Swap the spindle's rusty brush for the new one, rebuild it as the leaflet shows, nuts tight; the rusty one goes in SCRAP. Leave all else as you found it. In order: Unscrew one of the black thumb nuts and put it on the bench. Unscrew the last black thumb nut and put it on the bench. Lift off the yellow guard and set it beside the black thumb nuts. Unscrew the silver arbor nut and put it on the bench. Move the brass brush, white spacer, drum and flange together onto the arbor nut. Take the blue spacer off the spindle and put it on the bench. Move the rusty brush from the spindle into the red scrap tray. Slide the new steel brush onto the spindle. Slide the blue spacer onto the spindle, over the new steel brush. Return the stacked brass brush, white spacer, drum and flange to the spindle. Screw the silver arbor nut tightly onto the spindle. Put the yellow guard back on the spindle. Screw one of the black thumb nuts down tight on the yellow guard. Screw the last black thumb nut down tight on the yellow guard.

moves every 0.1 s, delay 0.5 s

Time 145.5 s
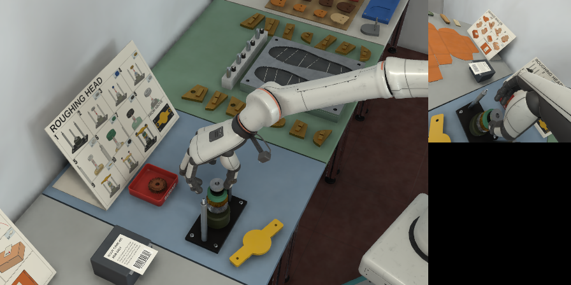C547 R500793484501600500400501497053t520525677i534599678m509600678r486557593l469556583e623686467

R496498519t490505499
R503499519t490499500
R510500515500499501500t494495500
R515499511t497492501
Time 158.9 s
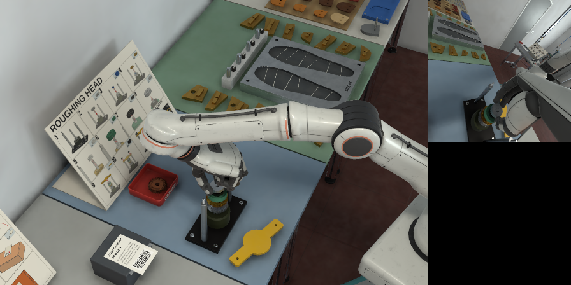C547 R504794488501600502595499531029t509540675i535591678m509590677r485561580l469560572e576719465

R502495499500498500500l500500504
R502491499500495500500t502501500m500499500r500499507l500500504
R502487500500490500500r500500503l501500502
R502485500500484500500r500500502l501500502
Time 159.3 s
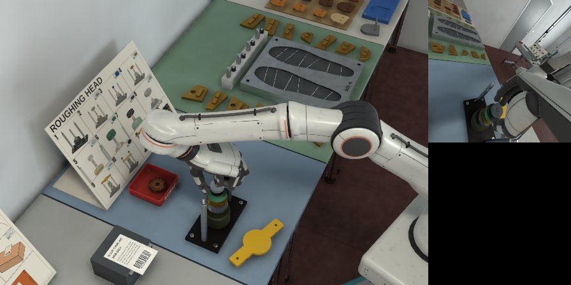C547 R503794488501600501595499531043t516533676i534598678m509598677r485559584l469557576e576719465

R507485496500481500500r500500501l501499501
R514488491500480500500t500498500i500502500m500502500l501499501
R521491485500476501500t500492500i500508500m500508500l501499501
R527494481500471501500t500487500i500513500m500513500
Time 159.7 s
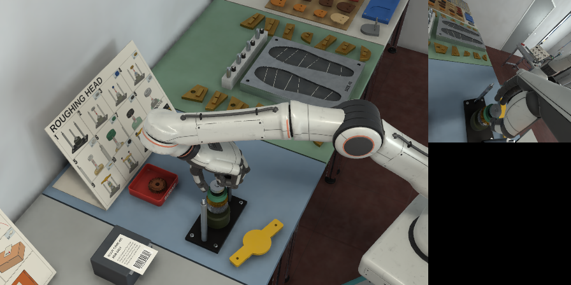C547 R504792487501600501593499537045t521533677i534599678m509600678r486557592l469557582e577718465

R530496478501466500500t500483500i500516500m500516500
R531500477501463500500i500512500m500512500
R531505478501461500500
R529515481500459499500
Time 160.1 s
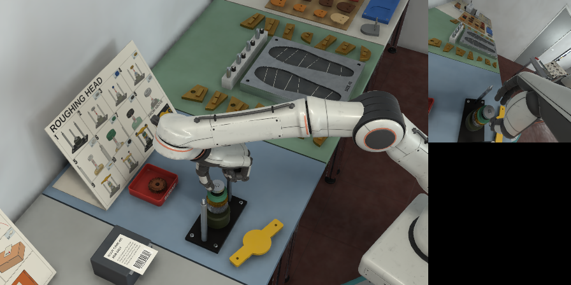C547 R507787485501600500578499562047t521532677i534601678m509601678r486557594l470556584e584709461

R525525483500458499500
R518536488500458500500
R514543491500460501500
R509545495500464501500
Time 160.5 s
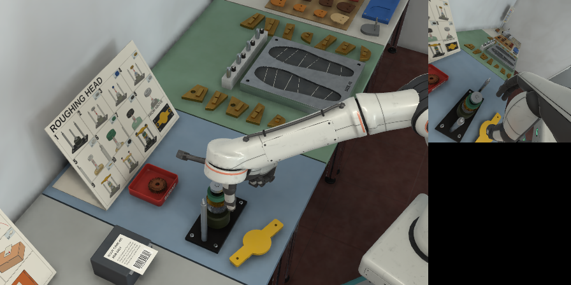C547 R519787476500600501535500594082t521515677i534618678m509618678r486557594l470556584e607692456

R506546498500467501500
R504539500499474501500
R503527500499483501500
R501514501500492501500
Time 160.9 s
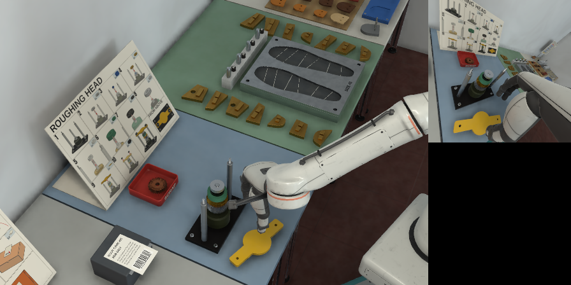C547 R529801469501600501472500596084t521514677i534619678m509619678r486557594l470556584e629684456

R500504502500498501500
hold
hold
hold
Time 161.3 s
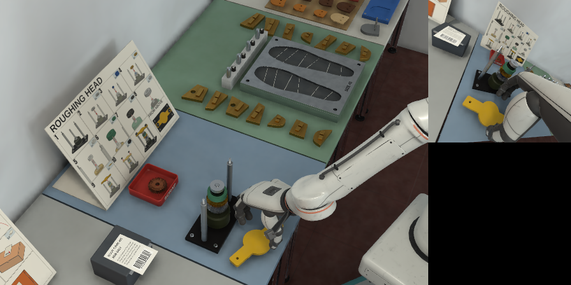C547 R532819467501600500432501573084t521514677i534619678m509619678r486557594l470556584e632684457

hold
R500499500
hold
hold
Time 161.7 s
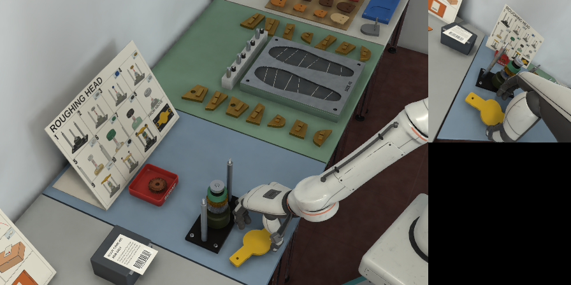C547 R532822467501600500429500570084t521514677i534619678m509619678r486557594l470556584e631684458

R501505501
R501511501
R500515500
R500516500
R501512500
R502507501t500505500i500497500m500497500
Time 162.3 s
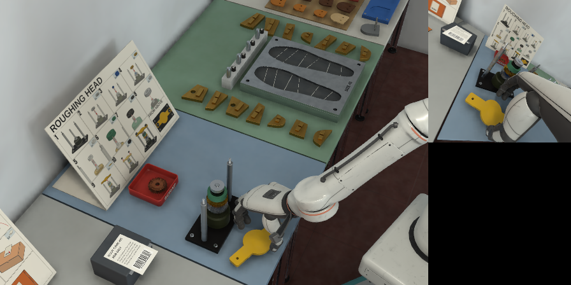C547 R532822467500600500429500571084t521514677i534619678m509619678r486557594l470556584e631684458

R501502501t500510500i500491500m500492500
Rt500513500i500488500m500488500
Rt501500500i500499500m500498500
Rt501510499i499496500m500498499r500500498l500500499
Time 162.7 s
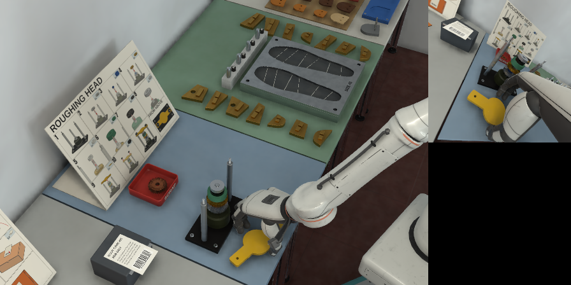C547 R531828467501600500429501570084t521514677i534619678m509619678r486557594l470556584e625685457

Rt502522497i499491499m500494498r500500496l500500496
Rt502531495i499486498m499488497r500500496l501501496
Rt502528495r500500496l501501496
Rt502530495i498482498m500484497r500500496l501501497
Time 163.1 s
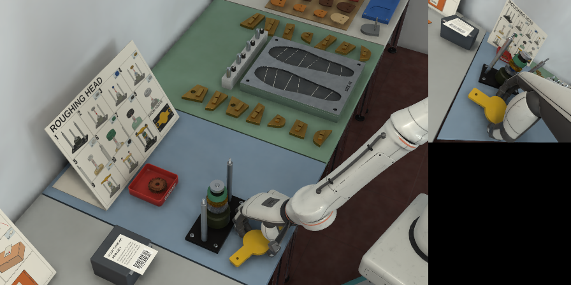C547 R532830467501600500429501571071t521521677i534613678m509612678r486557594l470556584e624686457

Rt502530494r500501496l501501497
R501498500m500485497r500501496l500501497
R501493500r500501496l500501497
R501484500500499500500
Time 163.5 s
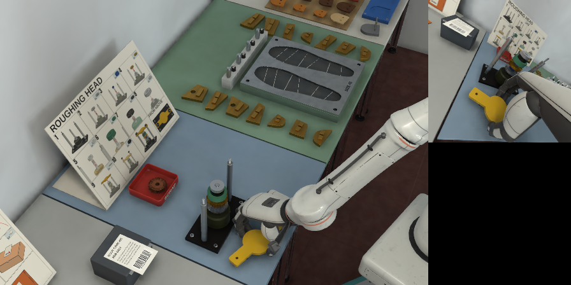C547 R532830467501600500429500571068t521523676i534613678m509612677r486557590l470556581e624686457

R500469501500497500500r500501496l500501497
R500456502500496500500
R498447502500495500500
R497446503500494500500r499502498l500501499
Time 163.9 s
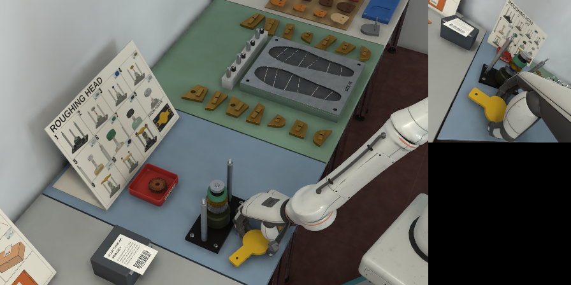C547 R532830467501600500429500571068t521523677i534612678m509611678r486558586l470557577e624686457

R494444505499493500500
R491445508499493499500
R486448512500493499500
R481455516500492500500
